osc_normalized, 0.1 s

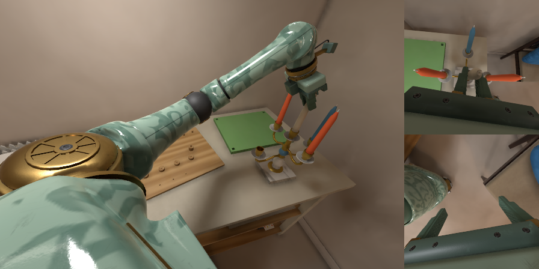R 304 -399 771, 0 0 -100, 58 -82 0, 110. L 647 166 1154, 47 -33 -82, -57 -82 1, 16. Base. Head 50 41. Camera 118 65 1389, 48 58 -66, 77 -64 0

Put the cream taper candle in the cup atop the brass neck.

[0.000, 0.000, 0.000, 0.000, 0.000, 0.000, -1.00, -0.003, -0.004, -0.002, 0.000, 0.000, 0.000, 0.79, 0.000, 0.000, 0.000, 0.000, 0.000]
